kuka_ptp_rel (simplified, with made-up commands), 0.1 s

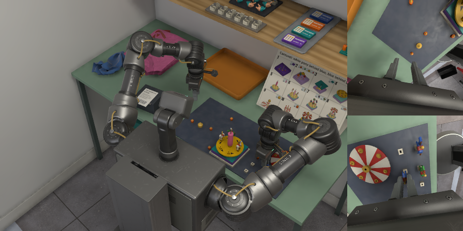R joints 108 24 -113 116 -69 8 94, 468 -172 69, 0 0 -100, -100 7 0, 11. L joints 122 26 -128 92 -66 28 -95, 571 264 158, 0 0 -100, -92 -39 0, 34. Torso joints 627. Base. Camera -653 -635 1566, 53 46 -71, 61 -79 -5

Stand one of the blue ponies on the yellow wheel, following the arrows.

R: PTP_REL {A1 1.85, A2 -2.24, A3 0.31, A4 -1.91, A5 0.22, A6 2.59, A7 -4.15}
R: GRIP(7.0)
